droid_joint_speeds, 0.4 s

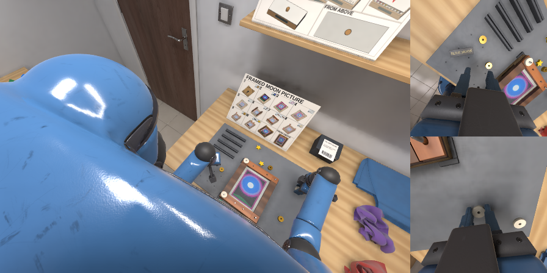R joints -4 17 74 0 -91 -91, 540 -180 26, 0 0 -100, 99 10 0, 28. L joints -1 -27 135 -2 -94 43, 314 217 124, 25 3 -97, 65 -75 14, 38. Torso joints 732. Base. Camera 80 46 862, 38 35 -86, 68 -74 0

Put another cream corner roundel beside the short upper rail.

[-0.13, -0.07, 0.39, 0.00, -0.32, 0.13, 1.00, 0.01, 0.00, 0.00, 0.00, 0.00, -0.01, 0.60, 0.000, 0.000, 0.000, 0.000]
